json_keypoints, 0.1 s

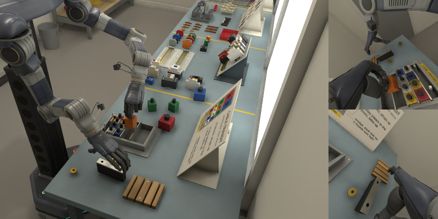R 480 -314 97, -1 -9 -100, 100 -10 0, 96, tips 15 -36 106, 21 130 107, 4 130 108, -12 131 105, -31 124 85. L 463 -71 138, -1 -5 -100, -14 99 -4, 10, tips 14 -34 124, 24 -59 125, 6 -59 125, -10 -43 56, -22 -42 51. Base. Camera 877 -953 960, -22 74 -63, 95 32 5
{"right": {"points": [481.5, -303.6, 217.0, 422.2, -308.4, 97.7, 537.6, -319.5, 97.2], "thumb": [14.9, -36.1, 105.8], "index": [20.9, 129.6, 107.0], "middle": [4.0, 130.4, 108.4], "ring": [-12.4, 131.0, 104.9], "little": [-30.7, 123.9, 84.8]}, "left": {"points": [464.4, -65.8, 257.9, 461.2, -56.3, 137.3, 465.4, -86.4, 138.7], "thumb": [14.4, -33.6, 124.1], "index": [23.6, -59.3, 125.1], "middle": [5.7, -58.9, 124.8], "ring": [-9.7, -43.2, 55.8], "little": [-21.8, -41.5, 51.3]}, "base": [0.0, 0.0, 0.000]}

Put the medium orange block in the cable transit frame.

{"right": {"points": [481.5, -303.6, 216.9, 422.2, -308.5, 97.7, 537.7, -319.6, 97.2], "thumb": [15.0, -35.6, 106.5], "index": [20.8, 129.5, 107.1], "middle": [4.0, 130.2, 108.1], "ring": [-12.3, 131.2, 104.8], "little": [-30.8, 124.5, 84.1]}, "left": {"points": [464.5, -66.9, 248.3, 462.2, -62.4, 128.0, 464.9, -82.2, 128.8], "thumb": [15.1, -42.7, 121.3], "index": [22.6, -54.0, 123.4], "middle": [6.5, -54.9, 122.8], "ring": [-9.8, -43.4, 55.6], "little": [-21.4, -41.1, 51.7]}, "base": [0.0, -0.1, 0.000]}
